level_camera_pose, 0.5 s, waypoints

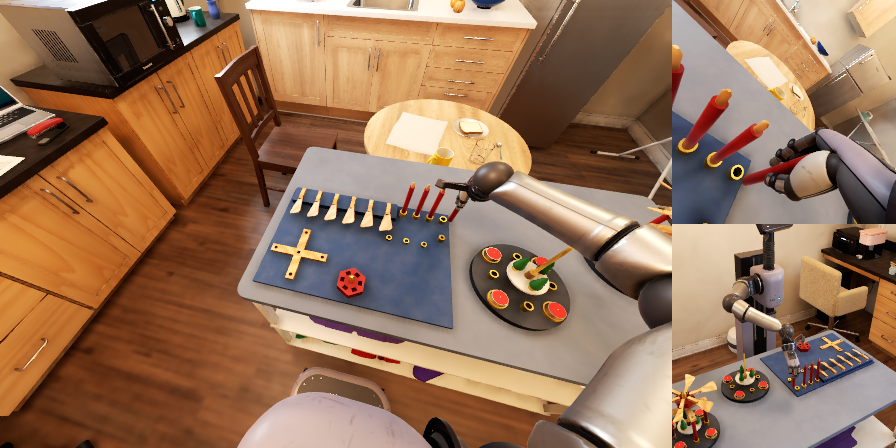R 342 502 436, 0 100 0, 49 0 87, 6, tips 13 28 105, 20 47 105, 5 48 106, -9 35 48. Base. Camera 606, 0 81 59, 100 0 0
R585625359500600500549500587006t500500500i500500500m500500500r500500500 B500500500

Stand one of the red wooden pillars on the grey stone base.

R626621328502600499564499577000t500510497i499497499m500494497
